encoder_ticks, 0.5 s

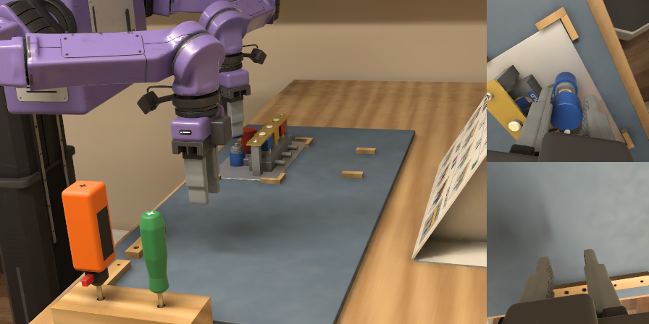R joints 128 83 50 115 -55 -104 66, 430 -391 127, 0 0 -100, -6 -100 0, 35. L joints 81 28 91 121 -61 -112 -4, 349 18 96, 0 0 -100, -73 68 0, 33. Torso joints 743. Base. Camera 807 -1419 558, -27 90 -34, 96 27 -7
3504,2997,2613,3353,1426,867,2796,35,2972,2361,3089,3421,1349,775,2008,33,743,0,0,2048

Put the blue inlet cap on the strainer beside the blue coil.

3504,2997,2613,3353,1426,866,2796,35,2958,2360,3079,3416,1325,786,2000,23,743,0,0,2048
